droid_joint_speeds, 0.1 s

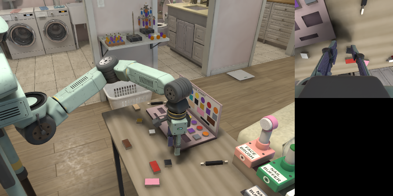R joints -12 108 84 96 72 93 121, 628 -318 907, 0 0 -100, -45 -89 0, 40. Torso joints 588. Base. Camera 202 -755 1492, 49 70 -52, 81 -59 -3

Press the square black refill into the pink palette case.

[0.03, -0.03, 0.01, 0.29, 0.03, -0.05, -0.05, 0.67, 0.000, 0.000, 0.000, 0.00]
